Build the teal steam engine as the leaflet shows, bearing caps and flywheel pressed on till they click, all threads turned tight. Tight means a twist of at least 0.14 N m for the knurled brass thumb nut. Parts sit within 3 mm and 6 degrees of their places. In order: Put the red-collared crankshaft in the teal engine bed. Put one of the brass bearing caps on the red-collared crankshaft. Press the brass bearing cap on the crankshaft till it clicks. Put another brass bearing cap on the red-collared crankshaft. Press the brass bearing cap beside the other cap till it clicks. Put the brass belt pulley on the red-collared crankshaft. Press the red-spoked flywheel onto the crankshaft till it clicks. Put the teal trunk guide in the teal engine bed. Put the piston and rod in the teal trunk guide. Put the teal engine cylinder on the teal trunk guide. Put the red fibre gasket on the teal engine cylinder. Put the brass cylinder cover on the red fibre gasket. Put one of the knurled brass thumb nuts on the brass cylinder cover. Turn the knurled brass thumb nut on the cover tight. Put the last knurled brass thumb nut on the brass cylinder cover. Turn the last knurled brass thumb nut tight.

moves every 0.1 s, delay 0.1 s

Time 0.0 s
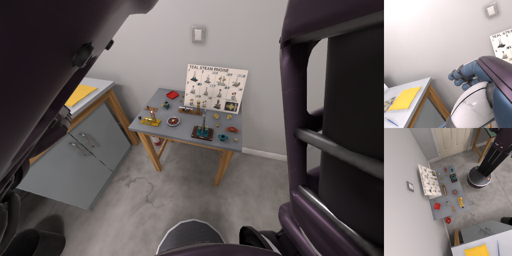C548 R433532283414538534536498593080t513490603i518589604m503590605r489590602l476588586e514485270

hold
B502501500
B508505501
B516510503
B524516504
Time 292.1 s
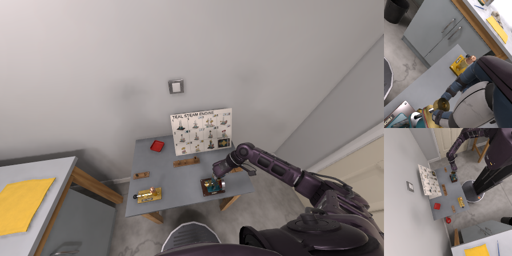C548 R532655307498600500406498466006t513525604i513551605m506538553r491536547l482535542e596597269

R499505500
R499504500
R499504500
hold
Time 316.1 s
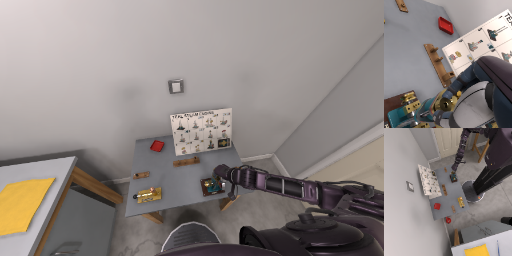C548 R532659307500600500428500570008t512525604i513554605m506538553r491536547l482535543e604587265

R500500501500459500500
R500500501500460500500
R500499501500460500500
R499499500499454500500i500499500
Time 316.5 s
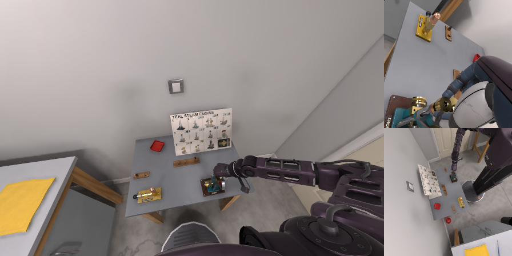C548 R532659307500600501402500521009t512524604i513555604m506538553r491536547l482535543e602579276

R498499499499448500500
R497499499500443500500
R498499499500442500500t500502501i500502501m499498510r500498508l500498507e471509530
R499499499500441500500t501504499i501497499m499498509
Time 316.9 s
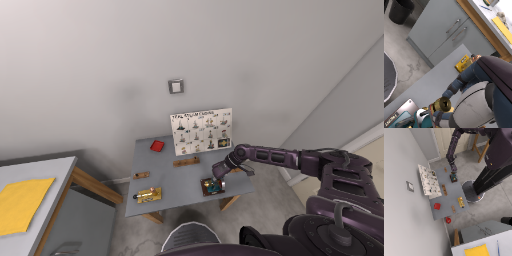C548 R532659307500600501411500454009t512524604i513555605m506538553r491536547l482535543e595581285

R499500500500444499500t501510498i501491498m500499505r500499504l500499504e467503531
R499500500500463499500t501514495i502487496m500500498r500500498l501501498
R499500499500488499500l501501498
R499500498500520499500t499513496i502488496m500500497l501501498
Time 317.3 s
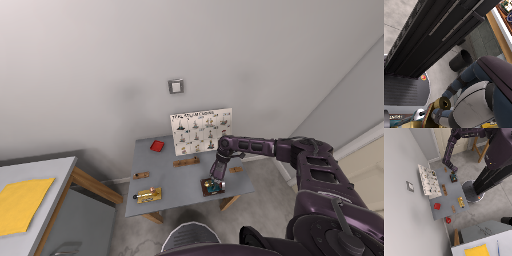C548 R532658307499600500462500407005t514527604i513553604m505536560r491534553l482533548e584583296

R499500498500544499500m500500497r500500498l500500498
R499500498500556500500r500500498e532492472
R499500499500559500500m500500497r500500498l500500498
R499500499500556500500
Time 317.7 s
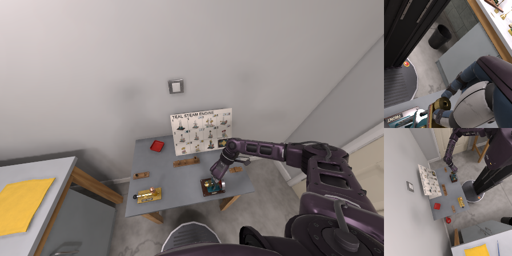C548 R532659307500600500424500435005t512527604i514552604m505536556r491534550l482533545e592581289

R499500500501554500500t503514496m500501498r500501498l500501498
R499500500501548500500
R499500499500542501500e513500478
R498500499499539502500e510511473
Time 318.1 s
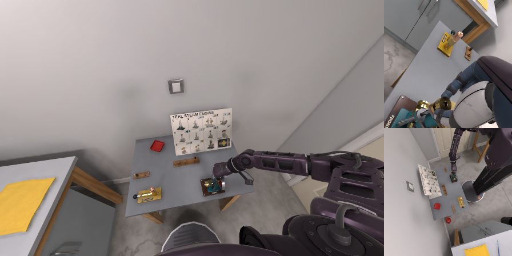C548 R532659307501600501400501504005t513527604i514553604m505537554r492534548l482534543e601577280

R498500499500540501500m500501499r500501499l500501499
R498500499500541500500
R498500500500542500500t502511496i501490497
R499500501501530500500t501505499i500496499
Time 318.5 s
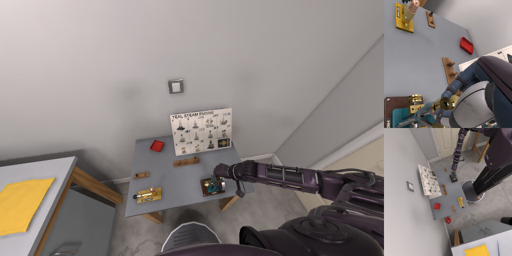C548 R532659307500600500417500556005t512527604i514553604m505538553r492535547l481535542e604583268

Rt500499500i500501500m500499501r500499501l500499501
R499501501500490499500t500498500i500502500
R499501500499470499500t501499500
R500500501500460500500
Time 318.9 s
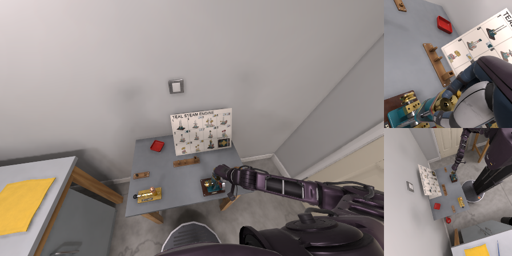C548 R532659307500600500430500572008t511525604i513554605m505537553r492535548l481535543e604587265

R500499501500459500500i500499500
R500499501500461500500i500498500
R499500501500461500500
R499500500500457500500
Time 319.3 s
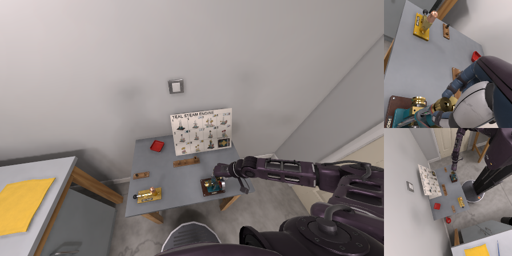C548 R532659307500600500403500525009t512524604i513555605m505537554r492534548l481534543e603579275

R498499499500450500500
R498499499500444500500i501498500
R498499500500441500500t500502500i500501500m500500504r500500504l501499503e472510530
R499499500500441500500t500505499i500498500m500500508r500499507l501499506
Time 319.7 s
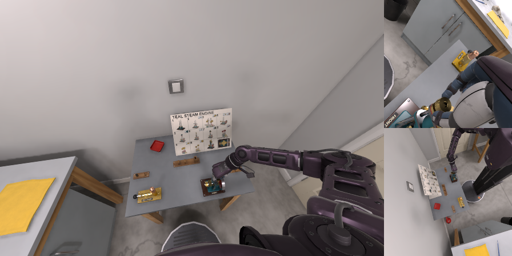C548 R532659307500600501409500459008t513524604i513554605m505537554r492534548l481534543e596581284

R499499500500441499500t501511497i501492498m500500506r500500504l501499504e465504533
R499500500500456499500t501515495i501487496m500501500r500501499l500501500
Rm500500497r500500498l501500498
R498500499500511499500t499514496i501488496r500500498l501500498
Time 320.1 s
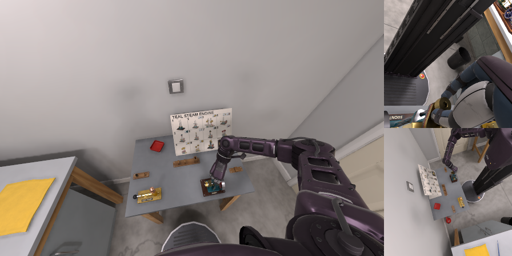C548 R532659307499600500461500408005t515527604i514553605m505537560r492534553l482533548e584583295

R498499499500538499500i502488496m500500497r500500498l500501498e522495483
R498499499500555499500l500500498
R499500500500559500500t498514495m500500498r500500498l500500498
R499500500501557500500m500500498r500501498l500500498
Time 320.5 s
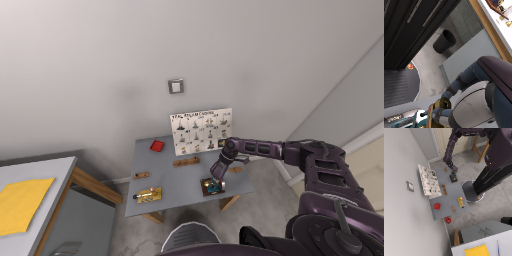C548 R532659307500600500428500430005t514527604i513552605m505537556r492534550l482534545e590581290

R499500500501554500500e524487475
R499500501500551500500
R498500501500545501500e514497479
R498499501500540501500t501513496m500501499r500501499l500501500e511510473
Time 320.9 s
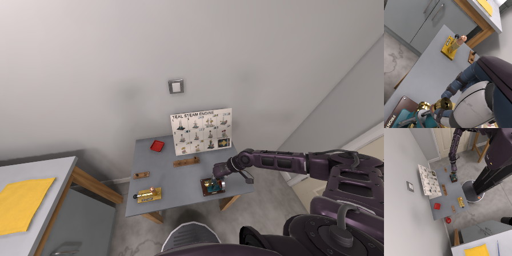C548 R532659307501600500400501500005t512527604i514553605m506537554r492535548l482534543e600577281

R498499500500539501500
R499500501500540500500
R499500501501542500500
R499499502501535500500
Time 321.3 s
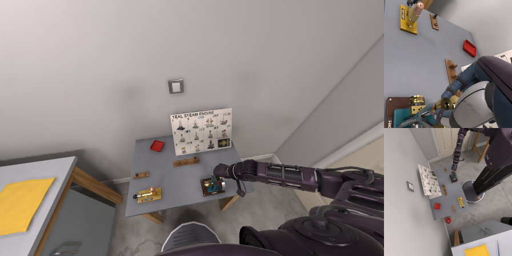C548 R532659307500600499415500552005t512527604i514553605m506538553r492536547l482535543e604583270

R500499502501520500500
hold
Rt502514495
hold
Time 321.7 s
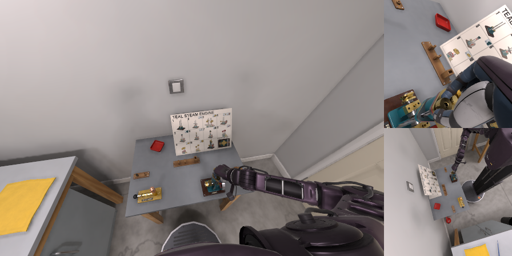C548 R532659307500600500436500577005t512527604i514552605m506538553r492536547l482535543e603588264

Rt501511496i501491497
R500500501500499500500t500504499i500497499
R500500501500496500500t499499500i500501500
R499500500500482500500t499497500i500502500
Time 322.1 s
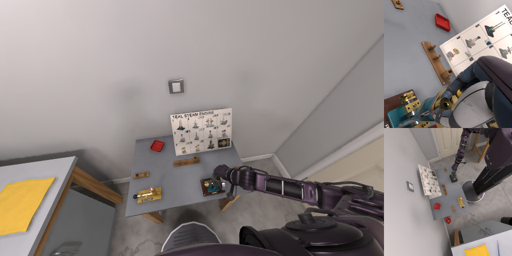C548 R532659307499600500436500577006t513527604i514553605m506538553r492536547l482535543e603588264

R499500500500466499500
R499500500500459500500t500499500i500501500
R500500501500460500500t500499500
R500499501500462500500t500498500i500499500m500499502r500500501l500500501
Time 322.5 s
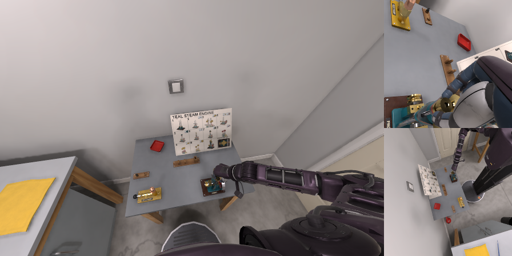C548 R532659307500600500412500547010t512524604i513555605m506538553r492536547l482535543e604582271

R500499501500461500500i499500500m500499504r500499504l500500502
R499499501500455500500m500499505l500500503
R498499500500449501500r500499503l500500501
R498499500500444501500l500500501
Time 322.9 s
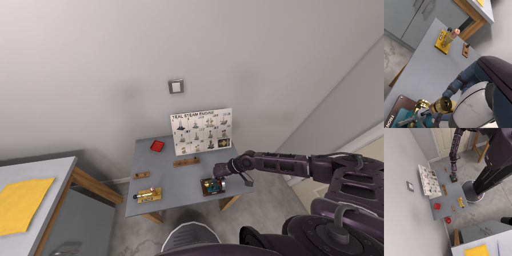C548 R532659307501600501400501493011t512522604i513556605m506537556r492535550l481535545e600578280

R498499500500442500500t500505500i500497500m500500505r500499504l501498505
R498499500500440499500e467508532
R499499500500443499500i500497500e465502534
R499499501500461499500t501503499i501498499l500500501
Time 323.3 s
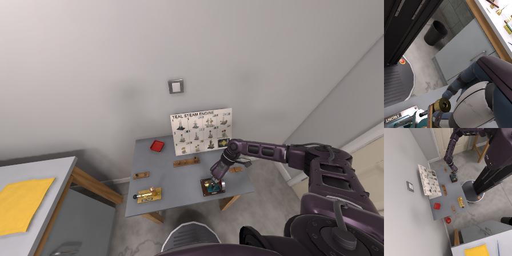C548 R532659307499600501435500424008t512524604i513554605m506536561r492534554l482533549e590583291

R499499500500486499500t500509497i501493498m500500498r500500498l500500498
R500500499500517499500t500511496i502489496m500500497
R502501499500542499500t500509497i501491497r500500497
R501500499500556500500t501506499i501494499m500500497l501500498
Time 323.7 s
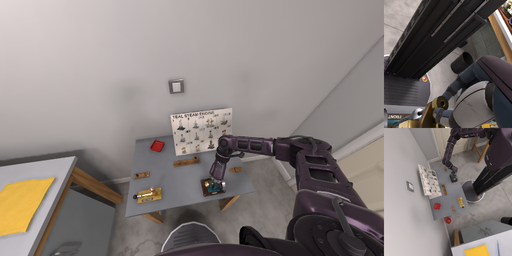C548 R532658307499600500456500410003t513528603i513551604m506537561r492534553l482533549e586582295

R501500499500559500500t504508498i501493498r500500498e532489470
R501500499499559500500t504510497i501491497m500500497r500500498l501500498
R501501498500555500500t505511496i502489496r500500498l500500498
R500501498500550500500t505512496i502488496m500500497r500500498
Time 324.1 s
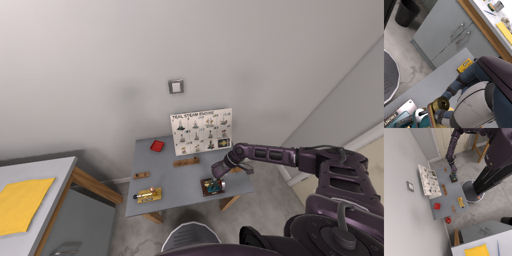C548 R532659307500600500406500467004t511528603i513552605m506537557r492534551l483533547e597579284

R499500497500543501500r499500498l500500498e514499478
R498500496500539501500m500500498e511510473
R498500496500539501500t506512496m500501498r500501498l500501498e509518468
R498500497500541501500e505523467
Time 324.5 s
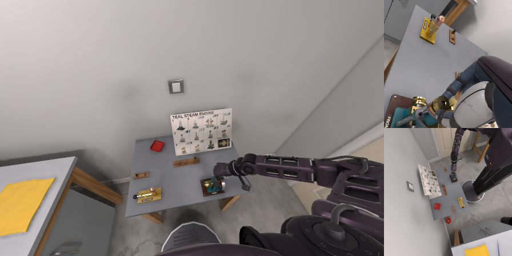C548 R532659307501600500404500528004t511528603i513552604m506537555r492534549l482533544e603579275

R498500497500543501500
R498499498501533501500t503506499i501494499
R497500498501517501500t499500500i501500500m500499501r500499501l500499501
R497501498500494500500t499498500i500502500
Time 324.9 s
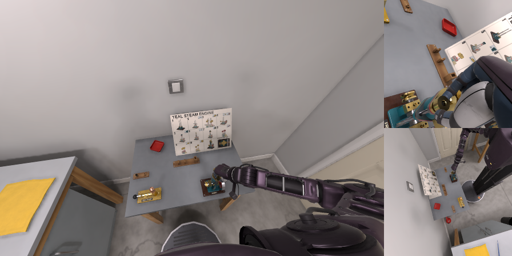C548 R532658307500600500432500573005t511527603i513553605m506538553r492535547l482534543e603587264

R497501498499473500500
R498500500500461500500
R499499501501460500500t501500500
R500499501501461500500i500499500
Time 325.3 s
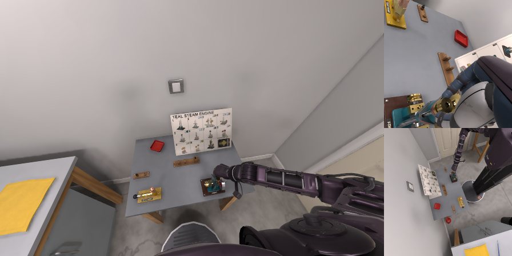C548 R532659307500600500415500552008t510525604i513555605m506537554r492534548l482533544e604583269

R500499501500462500500
R499499501500458500500
R498499500499452500500i500498500e484502524
R498499499499445500500i500497499
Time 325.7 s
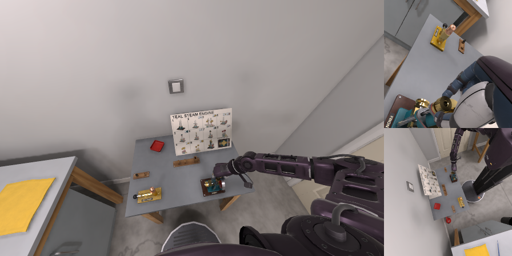C548 R532659307501600501400501500008t510525604i513555605m506537554r492534548l482533544e601578279

R498499500500442500500
R498499500500440500500t502501500m499500508r499500507l500500506
R498499500500440500500t503508499i501493499m499500507r499500506l500500505e465505533
R499499500500453499500t503513497i502489497m500500502r500501502l500501501
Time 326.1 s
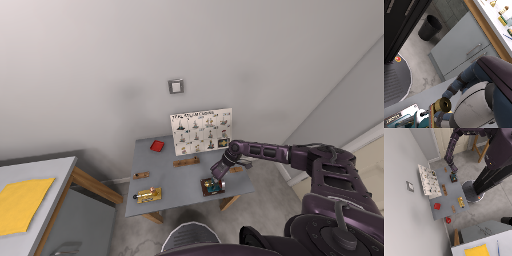C548 R532659307499600501430500429008t511525604i513554604m506536555r492533550l482533545e591582290

R499500500500475499500t501514496i502488497m500500497r500500498l501501498
R500500499500505499500t499514496i502487496m500500497r500500498
R500500498500534499500m500500497r500500498l501501498
R500500498500552499500t501512496i502488496r500500498e530493475
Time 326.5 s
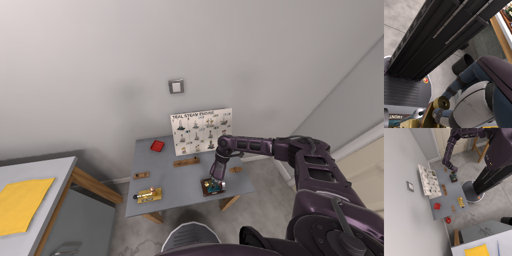C548 R532659307499600500460500408002t513528604i513551605m505536557r492534552l482534547e585583296

R500500499500559500500t504513496m500500498r500500498l500500498
R499500499500558500500
R500500499500555500500m500501498r500501498l500500498
R500500499501552500500
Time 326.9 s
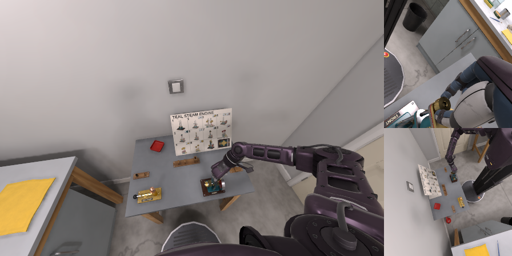C548 R532659307500600500408500460004t511527604i514552605m505537555r492534550l482534545e596580285

R499500499501546501500
R498500498500540501500e512504477
R498500498500538501500t505513495m500500499r500501499l500501499e509516470
R498500498500540501500
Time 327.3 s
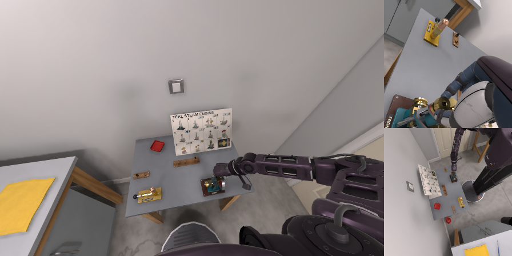C548 R532659307500600500403500524005t511527604i514552605m505538553r492535548l482534543e602578277

R498500498501542500500
R498500499501538500500
R499499500501524500500
hold
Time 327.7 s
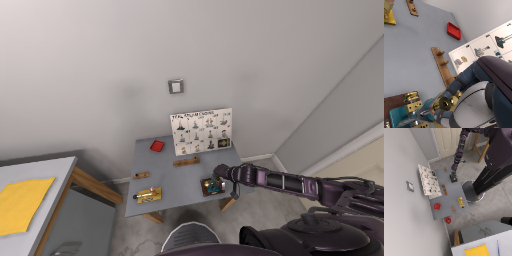C548 R532659307500600500429500571005t512527604i514552605m505537552r492535547l482535542e603587265

hold
R498500499t504513496i501488496r500501500
R498500499500497500500t502506499i500494499
R498500499500483500500t500499500i500501500r500499500
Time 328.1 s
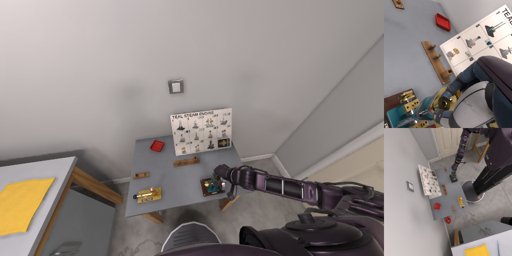C548 R532659307500600500435500576005t513527604i513552605m505537552r492536547l482535542e603588263

R498501499500467500500t500498500i501503500r500499500
R498500499500459500500t500498500
R500499501500460500500
R500499502500462500500
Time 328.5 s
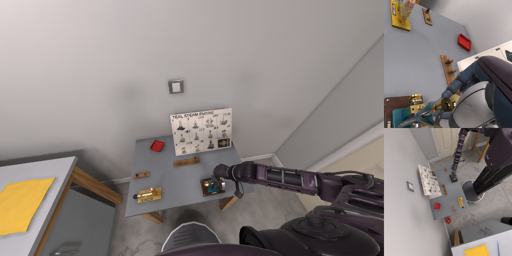C548 R532659307500600500412500547009t513525604i514555605m505537552r492535547l482535542e603582270

R500500501500462500500
R499500500500456500500t500499500i499501500m500499504r500500503l500498502
R498499499500451500500m500500505l501498502e483505523
R497498499500445501500m500499505l501498502
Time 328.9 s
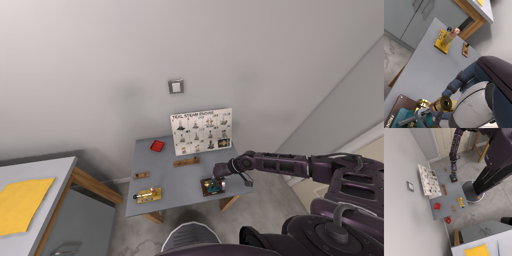C548 R532659307501600500400501494010t512524604i514556605m505537553r492535548l482535543e600579280

R498499500500442500500t500503500i499497500m500500507r500499506l500499506
R498499500500441500500i500496500
R499499499500442499500t500501500i500497500e465503533
R499500499500459499500t501503499i501496499m500500501
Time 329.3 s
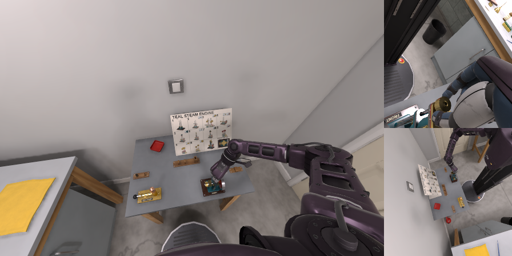C548 R532659307499600501434500425008t513525604i513555605m505536561r492534554l482532548e590582291

Rt501509497i502492497m500500498r499500498l500501498
R500500499500514499500t501514496i502487495m500500497l501500498
R501500498500540499500t500513496i501488496l501501498
R501500498500555499500m500500497r500500498l501501498
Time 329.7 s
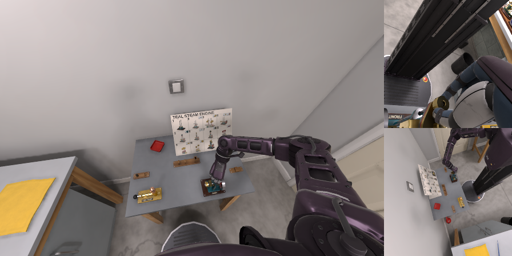C548 R532659307499600500458500409003t513528603i514551604m506537561r491534554l482533548e585582296

R500500499500560500500t503512497r500500498e532490471
R499500499500559500500m500500497r500500498l500500498
R500500499500556500500i502488496r500500498l500500498
R500501499500550500500
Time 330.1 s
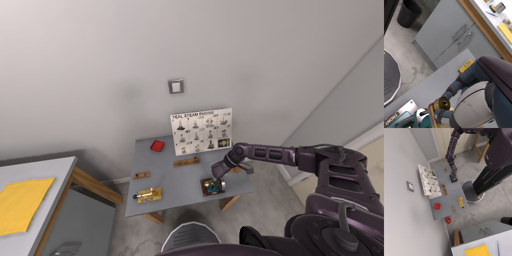C548 R532659307501600500406501466004t512527604i513552605m506537557r491534551l482534546e596579285

R499501498500544501500t504513496m500500498r500501498l500500498e514499478
R498500498500540502500e512510472
R498500498500539501500
R498500498500540500500m500501498r500501498l500501499
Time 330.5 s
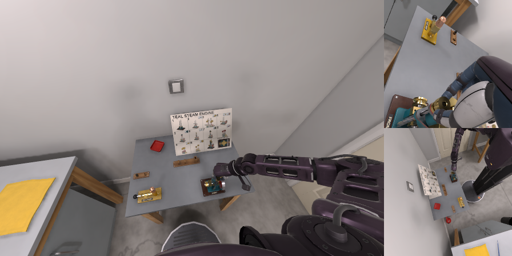C548 R532659307500600500404500527005t512527604i513552605m506537555r491535549l482534544e603578276

R498500499501542500500
R498500499501535501500t502507498i501493498m500500499r500500499
R498500499501519501500t500501500i500500501m500499501r500499501l500499501e498514484
R498501499501497500500t500498500i500502500
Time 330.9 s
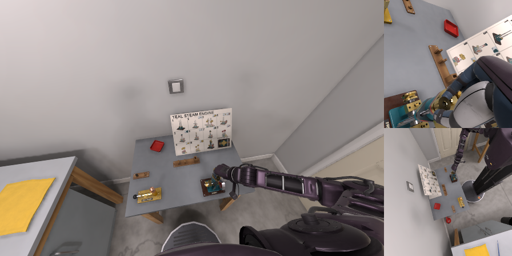C548 R532659307500600499431500573005t512527604i513553605m506538553r492535548l482535543e603587265

R498501499500475500500t501497500i500502500r500500501
R499500500500462500500
R499499501500459500500
R500499501501461500500t500498500m500500501r500500501
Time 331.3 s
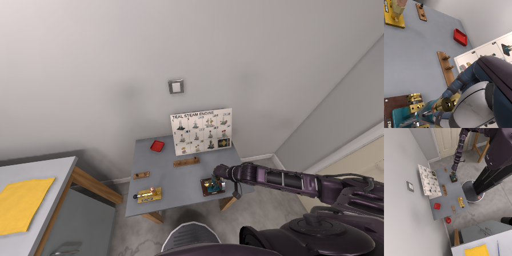C548 R532659307500600499415500553009t512524604i513555605m506537554r492535549l481534544e604583269

R500499501501463500500m500500502r500500502l501500501
R499499501500459500500m500500504r500500503l500500502
R498499500499454500500m500500502r500500502l500500502
R497498499499448501500m500500502e480507525
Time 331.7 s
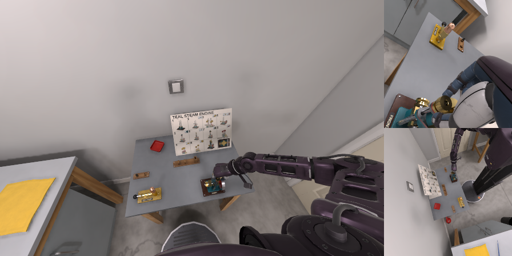C548 R532659307501600501400501502011t512523604i513556605m506536556r492535551l482534545e601578279

R498499499500443501500r500499501
R498499500500441500500t501501500i500499500m499500505r500499504l501499504
R498500500500440499500t501506499i501494499m499500504r500500503l501499503e466506532
R498499500500448499500t501502500i500497500r500500503l501499503
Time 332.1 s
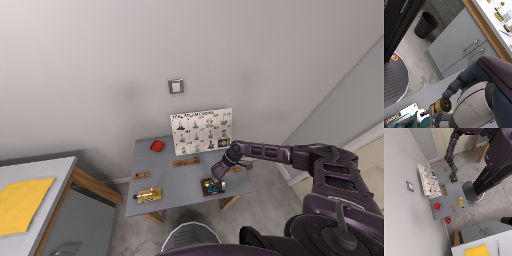C548 R532659307499600501426500433011t512523604i513556605m506536559r492534553l482533547e591582289

R499499500500470499500t501505499i501495499r500500501l500500501
R500500499500499499500t500509498i501490497m500500498r500500498l500501498e499498502
R501501498500528499500t500512497i502487496m500500497l501500498e517495488
R501501498500549500500t500511497i501489496l501500498
